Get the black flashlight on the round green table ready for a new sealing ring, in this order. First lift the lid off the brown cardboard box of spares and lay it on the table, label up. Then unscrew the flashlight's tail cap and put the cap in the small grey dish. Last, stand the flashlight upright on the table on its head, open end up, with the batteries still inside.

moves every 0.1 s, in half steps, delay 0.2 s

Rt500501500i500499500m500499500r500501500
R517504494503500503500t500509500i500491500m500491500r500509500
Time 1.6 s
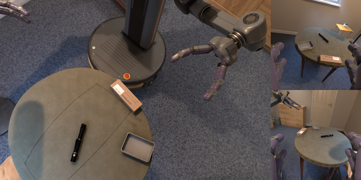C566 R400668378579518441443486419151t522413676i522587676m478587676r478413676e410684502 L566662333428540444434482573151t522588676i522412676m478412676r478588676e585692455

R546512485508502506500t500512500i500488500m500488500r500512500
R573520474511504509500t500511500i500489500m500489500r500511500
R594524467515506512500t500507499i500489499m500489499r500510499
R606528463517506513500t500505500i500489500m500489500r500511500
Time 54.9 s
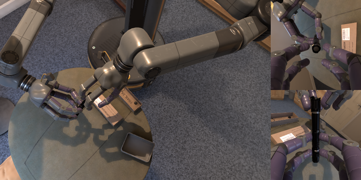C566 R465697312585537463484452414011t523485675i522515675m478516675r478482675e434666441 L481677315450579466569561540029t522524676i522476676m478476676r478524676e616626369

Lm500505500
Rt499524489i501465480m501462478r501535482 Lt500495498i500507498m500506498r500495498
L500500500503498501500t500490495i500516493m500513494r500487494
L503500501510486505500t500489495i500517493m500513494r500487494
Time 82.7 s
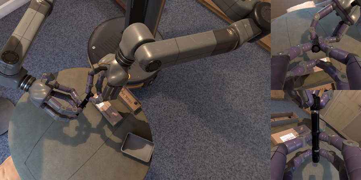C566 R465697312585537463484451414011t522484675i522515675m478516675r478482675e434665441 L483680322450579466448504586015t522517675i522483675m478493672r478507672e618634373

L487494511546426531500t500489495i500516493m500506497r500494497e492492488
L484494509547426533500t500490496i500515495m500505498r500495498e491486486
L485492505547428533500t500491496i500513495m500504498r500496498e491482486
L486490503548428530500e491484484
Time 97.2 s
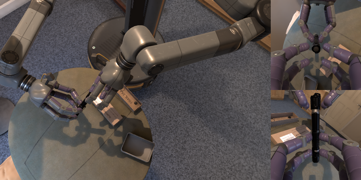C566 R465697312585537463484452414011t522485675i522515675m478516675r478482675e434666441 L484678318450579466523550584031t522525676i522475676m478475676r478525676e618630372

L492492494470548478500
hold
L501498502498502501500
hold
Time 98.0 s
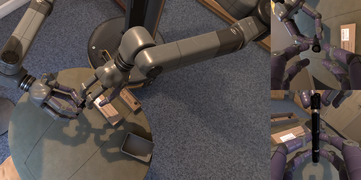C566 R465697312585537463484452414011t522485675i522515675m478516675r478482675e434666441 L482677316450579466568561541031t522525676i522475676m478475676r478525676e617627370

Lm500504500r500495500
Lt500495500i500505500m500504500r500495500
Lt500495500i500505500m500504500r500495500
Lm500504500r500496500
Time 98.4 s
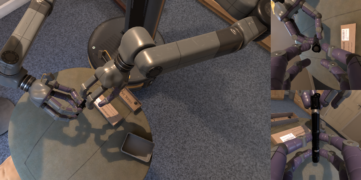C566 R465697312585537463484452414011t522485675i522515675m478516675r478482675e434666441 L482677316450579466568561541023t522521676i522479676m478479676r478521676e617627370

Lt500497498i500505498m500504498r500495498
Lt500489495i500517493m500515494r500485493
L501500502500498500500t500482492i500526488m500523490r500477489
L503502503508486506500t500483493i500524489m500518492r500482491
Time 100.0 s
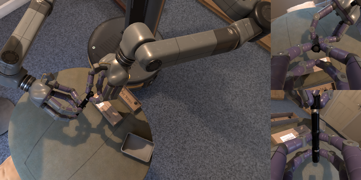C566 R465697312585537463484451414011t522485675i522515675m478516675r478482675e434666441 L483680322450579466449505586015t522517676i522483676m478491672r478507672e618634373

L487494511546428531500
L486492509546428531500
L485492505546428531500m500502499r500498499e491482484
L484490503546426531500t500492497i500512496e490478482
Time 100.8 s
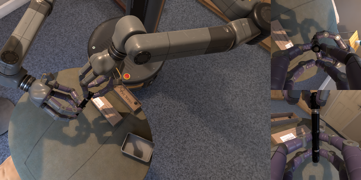C566 R465697312585537463484451414011t522485675i522515675m478516675r478482675e434665441 L477677325450579466423441475016t522517676i522482676m478491673r478507672e614629368

L494486489549424532500i500512495m500503499r500498499
L496488489549424532500i500513495r500497499
L497490491533448523500
L499496496
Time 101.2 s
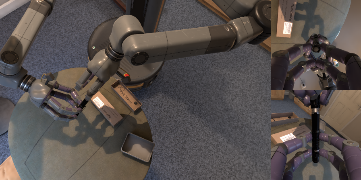C566 R465697312585537463484451414011t522485675i522515675m478516675r478482675e434665441 L475675323450580466470447421015t522517676i522482676m478491672r478508673e613625365

Li500512496r500498499
L501500502500500500500
hold
hold
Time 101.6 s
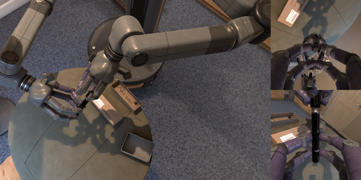C566 R465697312585537463484452414011t522485675i522515675m478516675r478482675e434665441 L475674322450579466494458410015t522517676i522483676m478491672r478507672e612624365

L506488506497504497500e506516506
L516478511494510496500e510544518
L539488496501496497500i500512496m500501500
L561506469512472498500
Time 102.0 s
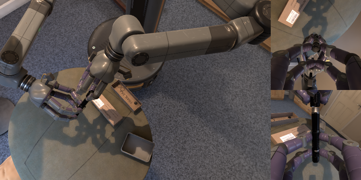C566 R465697312585537463484452414011t522485675i522515675m478516675r478482675e434665441 L475673322450579466493457410016t522517676i522482676m478491672r478508672e613626365

R494502506502504493500 L572528444522450501500
R484504516508508485500 L572544430527438506500
R474508523513512475500 L572552424526432508500i500511496r500499500
R469508527516514467500 L571552422524428509500t500493497e501514510
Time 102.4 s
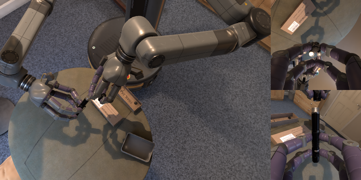C566 R465697312586536463482452414011t522485675i522515675m478516675r478482675e434666442 L488674317456582464510464407016t522517676i522482676m478491673r478507672e615641373

R468512532518514465500 L573552423522426510500
R468510532517512463500 L573554423520426508500
R468512532517510463500 L572554424518428509500
R470508529517508463500 L571550422514428510500
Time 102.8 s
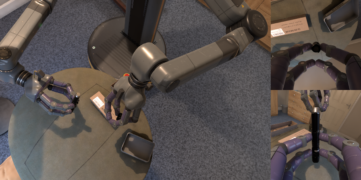C566 R458698318588521457464469412011t522485675i522515675m478516675r478482675e434674449 L504685299470587461559485421016t522517676i522482676m478491673r478508673e616646376

R473508526515506468500 L562546433509436509500
R478508522513504475500 L550536448504450507500
R487504513508502485500 L530520469501470504500t500492497i500512495m500502499r500498499
R496500506 L509506491500488500500
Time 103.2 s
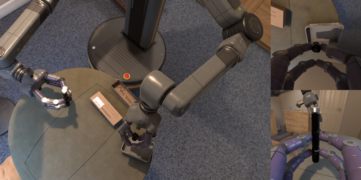C566 R452700324588503452453492412011t522485675i522515675m478516675r478482675e434679454 L520697283484590459592498461016t522517676i522482676m478491673r478508673e613649375

hold
Lm500503499r500497499
Lt500491497i500513496
L501508502
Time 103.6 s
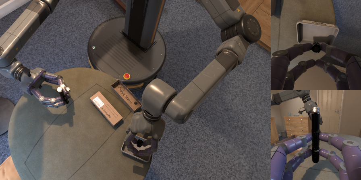C566 R450700325587499452452498413011t522485675i522515675m478516675r478482675e434680456 L524700279489590458597500474015t522517676i522483675m478491673r478508673e613650375

L501518502
L500528500
L500534500t500493497i500511495m500501499r500499499
L501536502i500511496e501504504
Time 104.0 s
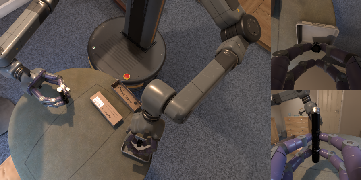C566 R450700325588499452452498412011t522485675i522515675m478516675r478482675e434679455 L524702279489590458597500474015t522517676i522482676m478491673r478507673e613650375

L501536502i500510496m500501500r500500499
L501532502t500492497i500511496r500498499
L498524501t500490497i500514495m500504499r500496499
L500514500t500490496
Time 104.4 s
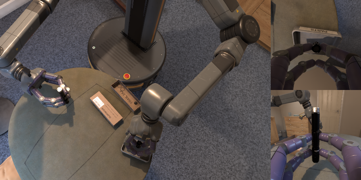C566 R450700325588499452452498412011t522485675i522515675m478516675r478482675e434680455 L524710279489590458597500474016t522518676i522483676m478491672r478508672e612652376

L500504500
Lt500492497i500512495m500502499r500498499
Li500512496r500499499
R500500500 Lt500494498i500510497m500501500
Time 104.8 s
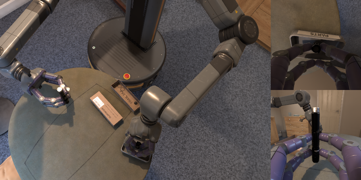C566 R450700325588499452452498412011t522485675i522515675m478516675r478482675e434680455 L524713279489590458597500474015t522517676i522483676m478491673r478507673e612653376

Lt500497499i500504499r500499500
Lt500501500i500499500m500499500r500500501
Lt500502500i500498500m500498500r500502500
Lt500503500i500497500m500497500r500503500
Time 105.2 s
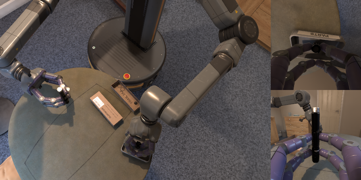C566 R450700326588499452452498412011t522485675i522515675m478516675r478482675e434680455 L524713279489590458597500474016t522517676i522482676m478491673r478508672e612653376

Lt500504500i500497500m500496500r500504500
Lt500504500i500496500m500492502r500510502
Li500498500m500491502r500511502
Lm500492502r500509502
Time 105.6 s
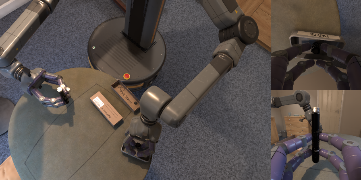C566 R450700325588499452452498412011t522485675i522515675m478516675r478482675e434680455 L524713279489590458597500474023t522521676i522479676m478488673r478511673e612653376

Lm500495501r500506502
Lm500497501
Lm500498501
L501498502r500501500
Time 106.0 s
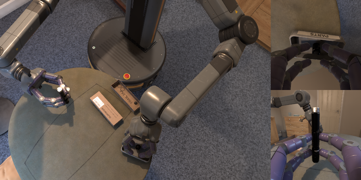C566 R450700325588499452452498412011t522485675i522515675m478516675r478482675e434680455 L524713279489590458597500474027t522523676i522477676m478478675r478522676e612653376

L501486502m500499500
L500470500
R500510500 L499450503
R500526500 L500436506
R501536502 L501424515
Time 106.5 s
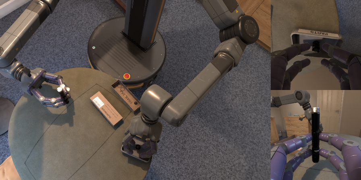C566 R450700325588499452452498412011t522485675i522515675m478516675r478482675e434679455 L524710279489590458597500474027t522523676i522477676m478477676r478523676e613652376

R501540502 L500418525
R500532500 L499426530
R500520500 L500442525
R500510500500500500500 L501466515
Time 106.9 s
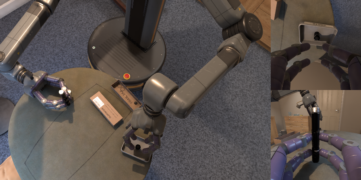C566 R450708326588499452452498412011t522485675i522515675m478516675r478482675e434677453 L524694283488590457596500474027t522523676i522477676m478477676r478523676e614649376

L500488506
hold
hold
hold
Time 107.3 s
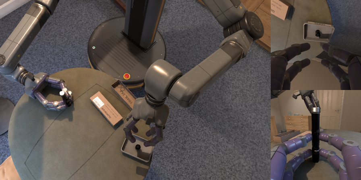C566 R450710326588498452452498412011t522485675i522515675m478516675r478482675e434676451 L524685286489590458597500474027t522523676i522477676m478477676r478523676e615649376

hold
hold
L499502498
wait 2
Rt500522490i500470484m500467483r500530486
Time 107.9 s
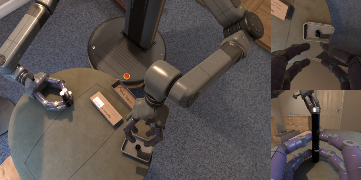C566 R450710325588499452452498412011t522485675i522515675m478516675r478482675e434676451 L524686286489590458597500474027t522523676i522477676m478477676r478523676e615649376

Rt500509496i500487494m500485494r500513495
Rt500499500i500501500m500501500r500500501
Rt500498500i500502500m500502500r500498500
Rt500497500i500502500m500502500r500498500
Rt500497500i500503500m500503500r500497499
Rt500489500i500510500m500511500r500489500
Rt500487500i500513500m500513500r500487500 L500498500
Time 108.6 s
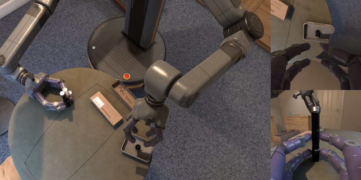C566 R450711326588499452452498412017t522482676i522518675m478519675r478479676e434676451 L524686286489590458597500474027t522523676i522477676m478477676r478523676e615649376

Rr500491500
Ri500507500
hold
R489498506
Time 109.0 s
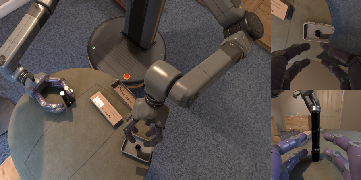C566 R450711326588499452452498412041t522469676i522529675m478530675r478468676e434676451 L524686286489590458597500474027t522523676i522477676m478477676r478523676e615649376

R477498512
R463494521
R453488528
R447474530
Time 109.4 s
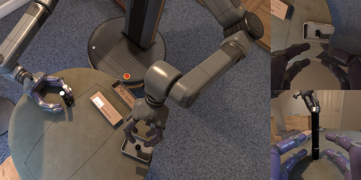C566 R448711327588499452452498412046t522468676i522533675m478532675r478467675e433676452 L524686286489590458597500474027t522523676i522477676m478477676r478523676e615649376

R449454530
R456450527
R465458520e478504524
R478474511
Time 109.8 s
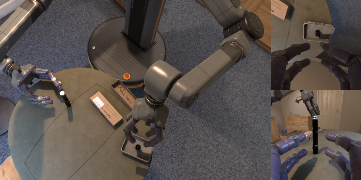C566 R436704333588499452452498412046t522468676i522533675m478532675r478467675e428678458 L524686286489590458597500474027t522523676i522477676m478477676r478523676e615649376

R491490505 L500500500
hold
hold
hold
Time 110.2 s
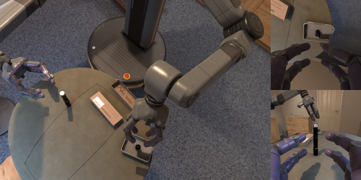C566 R431698336588499452452498412046t522468676i522533675m478532675r478467675e425679461 L524686286489590458597500474027t522523676i522477676m478477676r478523676e615649376

hold
hold
hold
hold
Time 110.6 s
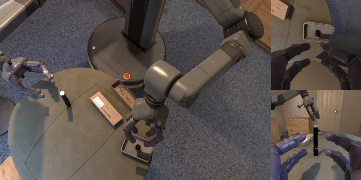C566 R431698336588499452452498412046t522468676i522533675m478532675r478467675e425679461 L524686286489590458597500474027t522523676i522477676m478477676r478523676e615649376

hold
hold
hold
hold
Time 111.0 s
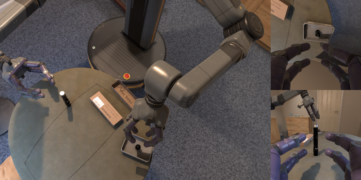C566 R431698336588499452452498412046t522468676i522533675m478532675r478467675e425679461 L524686286489590458597500474027t522523676i522477676m478477676r478523676e615649376

done
